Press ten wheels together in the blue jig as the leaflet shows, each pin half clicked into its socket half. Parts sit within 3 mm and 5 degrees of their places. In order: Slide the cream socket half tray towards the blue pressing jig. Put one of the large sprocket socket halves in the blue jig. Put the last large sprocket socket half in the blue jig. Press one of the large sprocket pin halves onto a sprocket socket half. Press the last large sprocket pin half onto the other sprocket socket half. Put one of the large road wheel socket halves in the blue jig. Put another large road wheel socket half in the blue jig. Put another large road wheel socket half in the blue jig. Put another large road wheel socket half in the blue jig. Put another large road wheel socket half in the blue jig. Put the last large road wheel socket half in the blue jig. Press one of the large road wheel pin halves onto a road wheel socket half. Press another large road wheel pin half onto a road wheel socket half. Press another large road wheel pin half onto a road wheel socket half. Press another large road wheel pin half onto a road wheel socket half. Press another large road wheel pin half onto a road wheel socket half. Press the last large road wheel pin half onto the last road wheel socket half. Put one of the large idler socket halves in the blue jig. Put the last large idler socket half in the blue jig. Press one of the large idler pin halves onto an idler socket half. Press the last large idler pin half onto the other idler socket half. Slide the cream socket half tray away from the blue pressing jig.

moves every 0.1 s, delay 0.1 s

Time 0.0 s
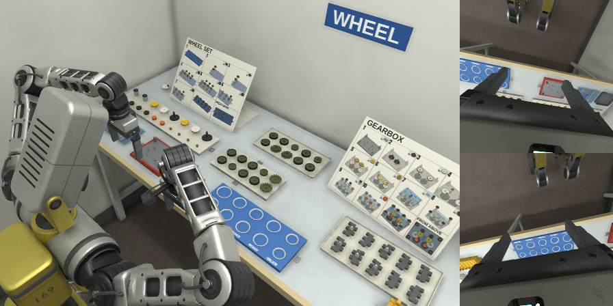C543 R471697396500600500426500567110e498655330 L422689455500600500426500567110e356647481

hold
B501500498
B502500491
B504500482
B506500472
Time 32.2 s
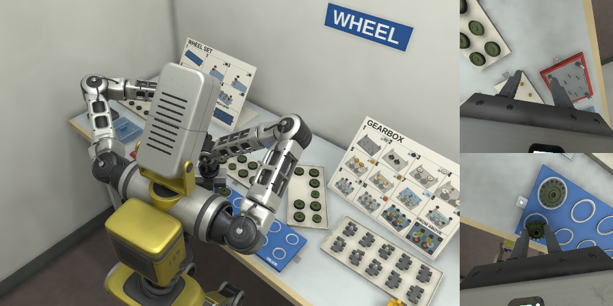C543 R483752460500600500600500495031e542660440 L460736515500600500401500489058e389669505

R500514500
R500510500
R500505500
hold
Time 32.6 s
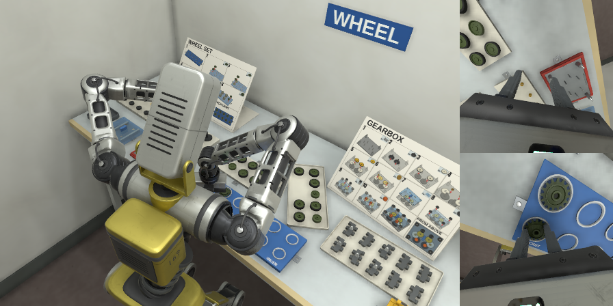C543 R483758460500600500600500495031e540663443 L460736515500600500401500489058e389669505

hold
R500501500500500500521
hold
hold
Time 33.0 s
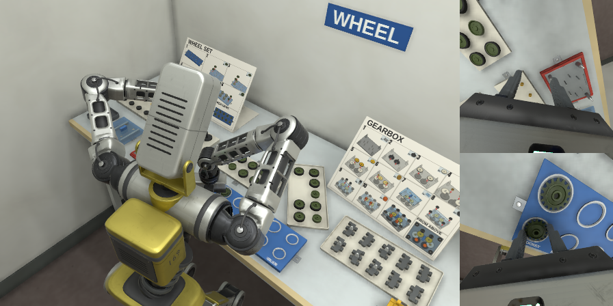C543 R483758460500600500600500495052e540663443 L460736515500600500401500489058e389669505

hold
R500495500
R500486500e500489494
R501472500500499500500e505483488
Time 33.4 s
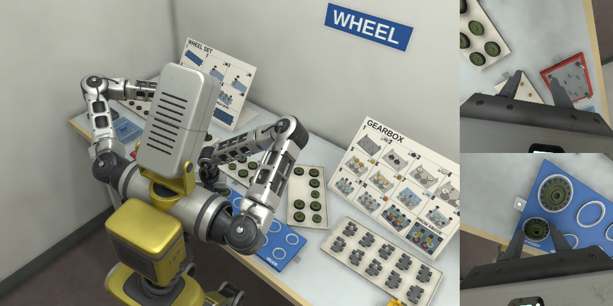C543 R483757460500600500600500495052e540663443 L460736515500600500401500489058e389669505

R501458500500496500500
R510455498500494500500 L505500498
R526462496500493500500 L512501494
R541474493500493500500 L524502488
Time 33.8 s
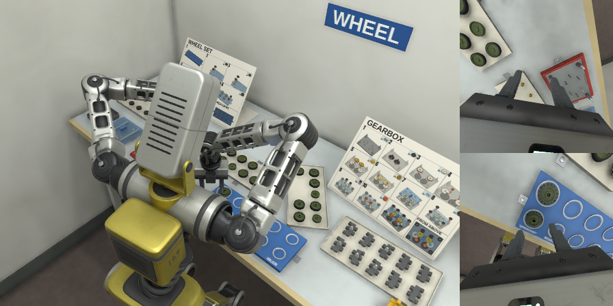C543 R486740459500600500600500501052e545656435 L461736514500600500401500489058e390669505

R551487492500493500500 L536503482e536492506
R554497491499494500500 L544504478e546490505
R555500491499494499500 L548505476e550492503
R554501491500493499500 L548505476e550496500
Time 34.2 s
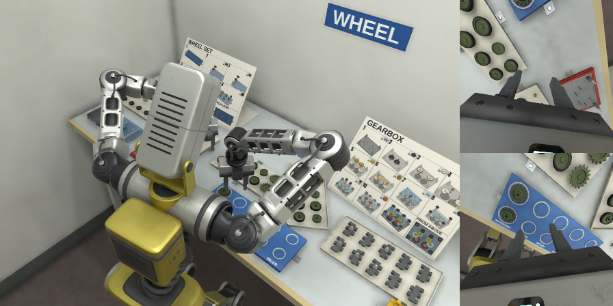C543 R507735456499600500599501511052e562657419 L477737506499600500401499489058e404666508

R554501491500493499500 L548505476e550499497
R555501491500493500500 L548504476e550500494
R555500492500494500500 L548504476
R554500491500494499500 L548504476
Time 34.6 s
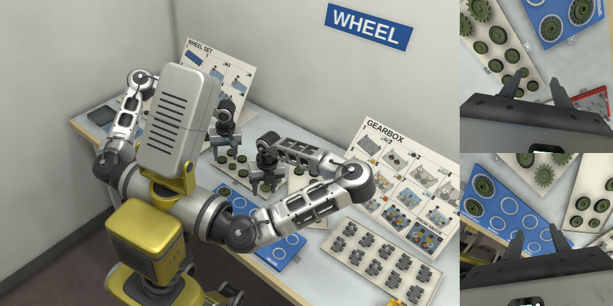C543 R531735452499600501598501521052e575664400 L498739496499600500401499488058e427665507

R554501492500493499500 L548505476
R555501492500493499500 L547505476e546507481
R555501491499493499500 L545506477
R554500491500493499500e502512474 L541507480
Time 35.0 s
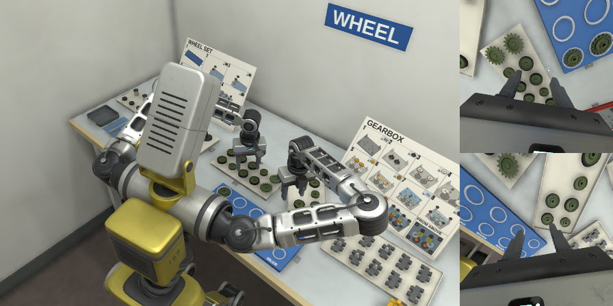C543 R555736448500600501595500531052e580672383 L519741485499600500401499489058e448668500

R554500492500494500500e501511478 L535509482
R547500493500494500500e500508485 L526511487
R536500494500495499500 L516515493
R522499497 L508516497
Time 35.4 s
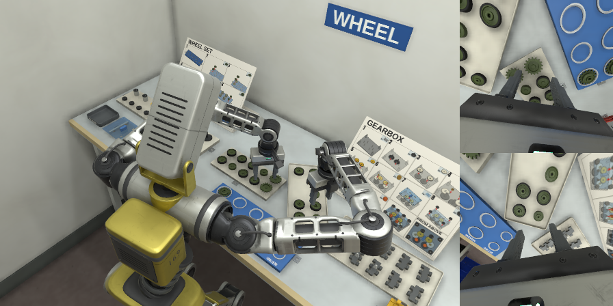C543 R576736445499600500592501539052e581677373 L532746478499600500401499488058e462673492

R509500499 L503513499
L500508500
hold
hold
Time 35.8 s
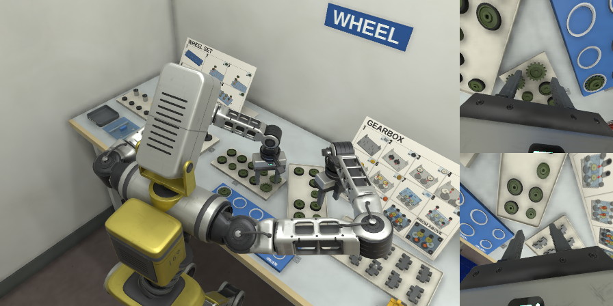C543 R580736444500600500591500540052e581678372 L533750478500600500401500489058e465677491

hold
L500505501
L500511500
L500515500
L500516500
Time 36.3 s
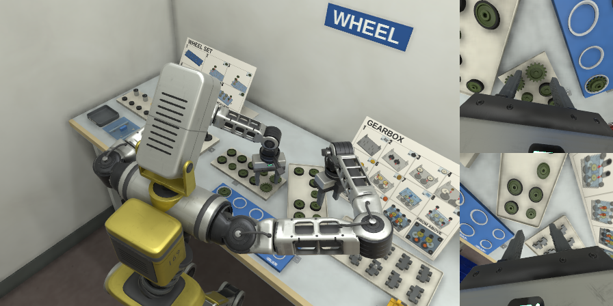C543 R580736444500600500591500540052e581678372 L533753478500600500401500489058e465678491

L500514500
L500510500e502500498
L500505500e500499499
L500501500501500499500
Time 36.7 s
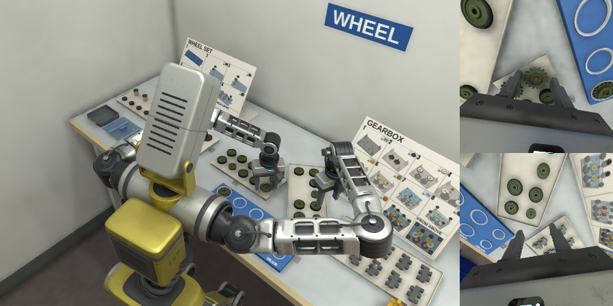C543 R580736444500600500591499540052e581678372 L533759478500600500401500489058e466681491

hold
hold
L500500500500500500460
L500500500500500500460
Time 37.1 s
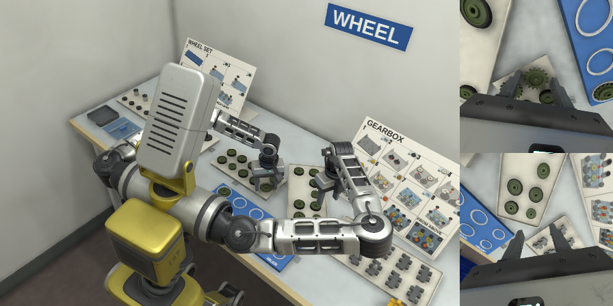C543 R580736444500600500591500540052e581678372 L533759478501600500401501489058e466681491

L500500500500500500460
L500500500500500500490
L500499500500500500490
L500491500500500500490
L498480500
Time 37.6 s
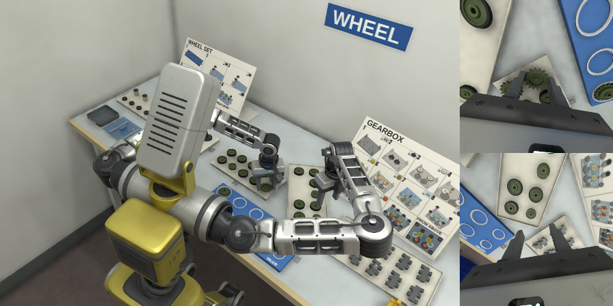C543 R580736444500600500591500540052e581678372 L533759478501600501401501489045e466681491

L490468499
L479462498
L464471496e470471514
L452485494499500501500e464474516
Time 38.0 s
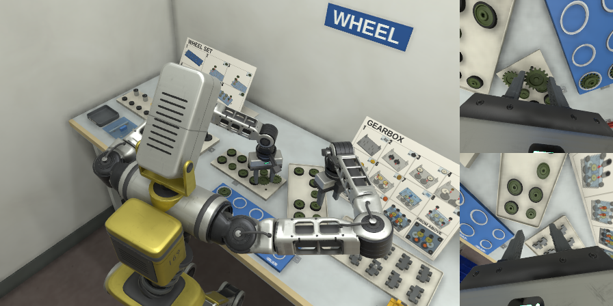C543 R580736444500600500591500540052e581678372 L529747478501600501401501489045e460673493

L447495494
L448499494
L453503494
L461507495500501501500
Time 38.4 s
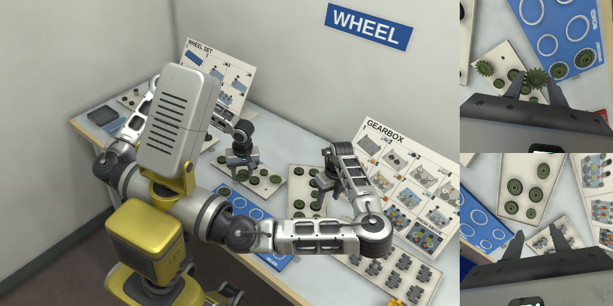C543 R580736444500600500591500540052e581678372 L508742475501600500401501489045e444664500

L473512497
L484515499
L493514499
L498511500e502501500
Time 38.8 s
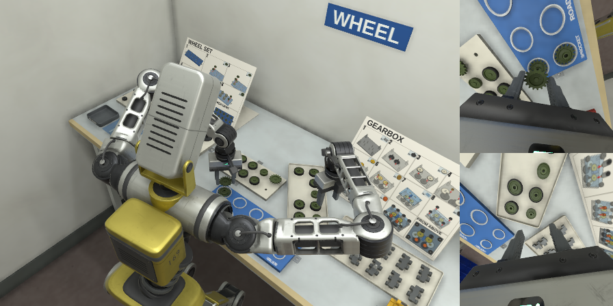C543 R580736444500600500591500540052e581678372 L495747473500600500401500490045e436663503

hold
hold
L500500500
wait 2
L500503500
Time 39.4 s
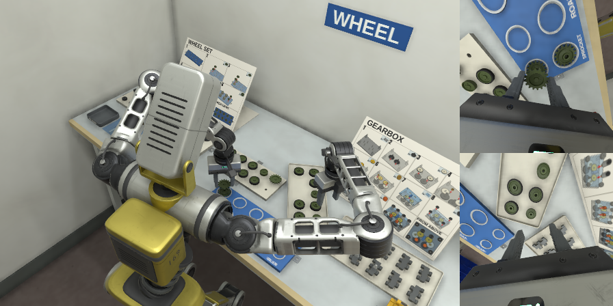C543 R580736444500600500591500540052e581678372 L495750473500600500401500489045e437664503

L500506500
L500507500
L500507500
L500508500
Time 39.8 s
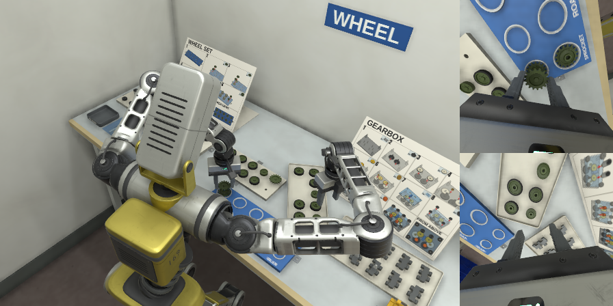C543 R580736444500600500591500540052e581678372 L495752474500600500401500489045e437665504

L500508500
L500508500
L500509500
L500510500
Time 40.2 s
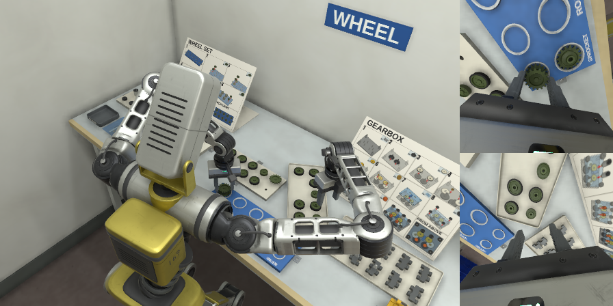C543 R580736444500600500591499540052e581678372 L495755474500600500401500490045e438666504

L500512500
L500512500
L500510500
L500503500
L499496500
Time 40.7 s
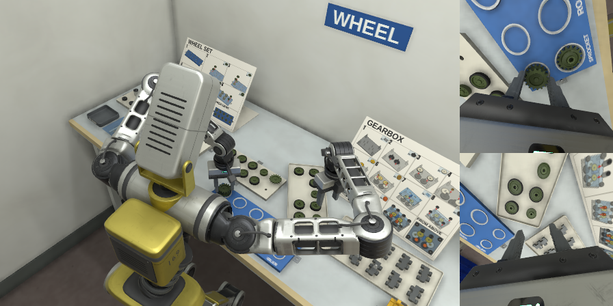C543 R580736444500600501591499540052e581678372 L495755473501600501401501489045e439667504

L499494500
L500495500
hold
hold
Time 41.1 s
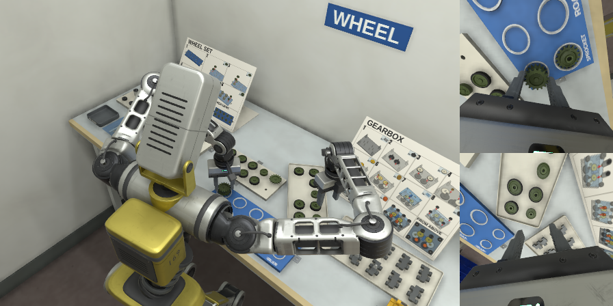C543 R580736444500600500591500540052e581678372 L495754473500600500401500490045e438666504

hold
L500503500
L500506500
L500505500
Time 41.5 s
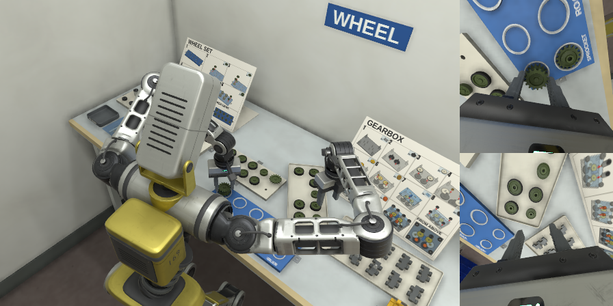C543 R580736444500600500591499540052e581678372 L495754474500600500401500490045e438666504

hold
L500501500
hold
L500501500500500500513
hold
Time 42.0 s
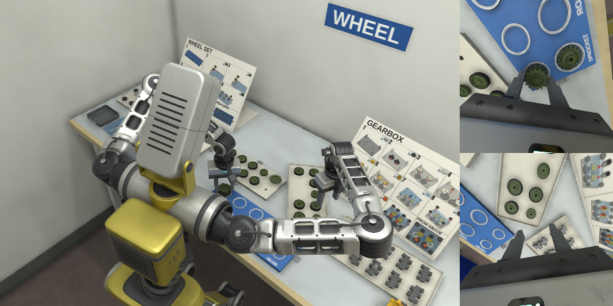C543 R580736444500600500591499540052e581678372 L495755474500600500401500490046e438667504

hold
hold
L500499500
L500491500
L502482501
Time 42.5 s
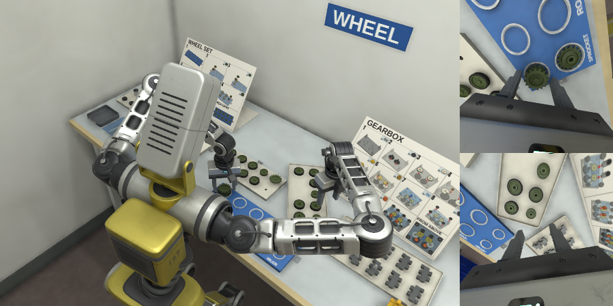C543 R580736444500600500591500540052e581678372 L495755474500600500401500490058e438667504

L513474504e501489495
L528471509e510491492
L540479512e521500491
L547490515e530509490
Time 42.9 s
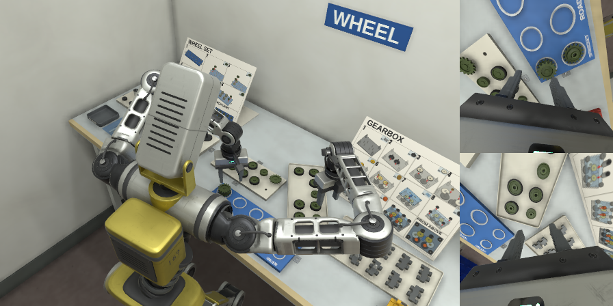C543 R580736444500600500591499540052e581678372 L503744476500600500401500489058e439663502

L551497516e536516488
L551499516e537518485
L550501515e537519482
L547502515e537520479
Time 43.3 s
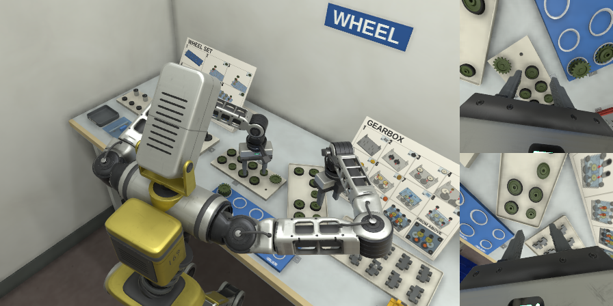C543 R580736444500600500591499540052e581678372 L524742483500600500401500489058e454669497

L541505513e534522478
L535509511e530523477
L524513508
L513516505
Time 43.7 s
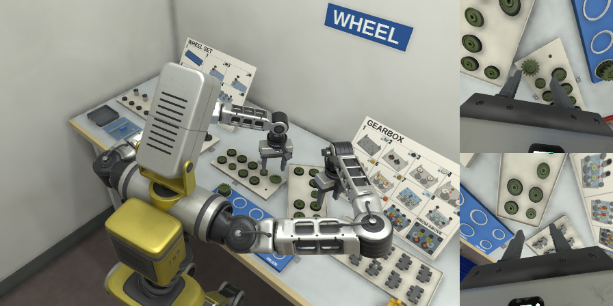C543 R580736444500600500591499540052e581678372 L541745488500600500401500490058e468678487

L505515503
L501510501
L500505500
hold
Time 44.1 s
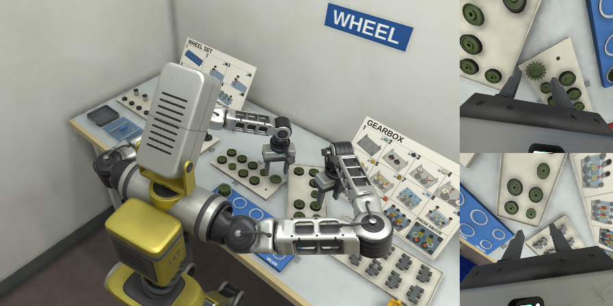C543 R580736444500600500591499540052e581678372 L543750489500600500401500490058e472684485

hold
hold
L500506500
L501511500
L501516500
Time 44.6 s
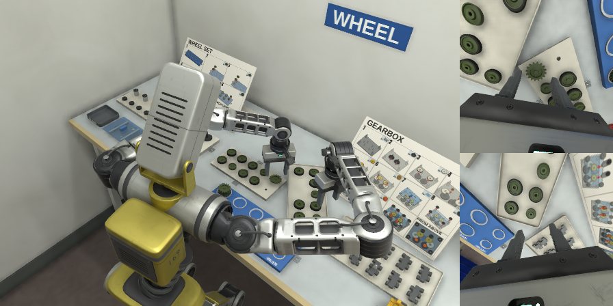C543 R580736444500600500591499540052e581678372 L543751489500600500401500490058e472684485

L500517500
L500514500
L500510500
L500505500
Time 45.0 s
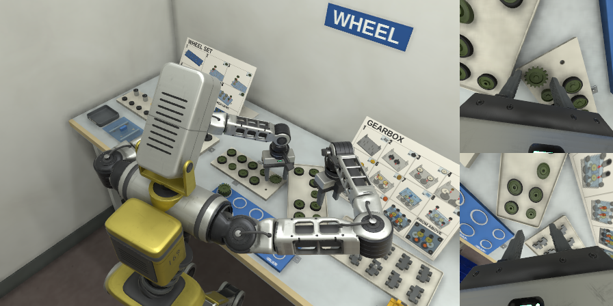C543 R580736444500600500591500540052e581678372 L543758489500600500401500490058e472688485

hold
hold
L500500499499500500460
L500500500499500500460
